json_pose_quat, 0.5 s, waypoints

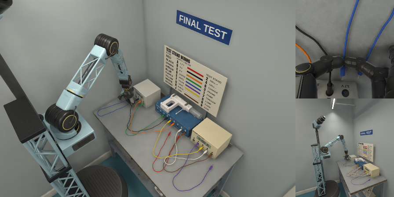R 651 229 15, 3 1 -100, 0 100 1, 0, tips 0 -13 158, 30 105 171, 0 7 160, -30 107 171. Camera -34 -911 1326, 45 56 -69, 76 -65 -4
{"arm": {"position": [0.651, 0.229, 0.015], "rotation": [0.017, 0.000, 1.000, 0.006], "gripper": 0.000, "thumb": [0.000, -0.013, 0.158], "index": [0.030, 0.105, 0.171], "middle": [0.000, 0.007, 0.160], "ring": [-0.030, 0.107, 0.171]}}

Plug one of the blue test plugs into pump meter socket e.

{"arm": {"position": [0.630, 0.224, 0.123], "rotation": [0.020, 0.000, 1.000, 0.001], "thumb": [0.000, -0.005, 0.153], "index": [0.030, 0.098, 0.175], "middle": [0.000, -0.006, 0.152], "ring": [-0.030, 0.104, 0.173]}}
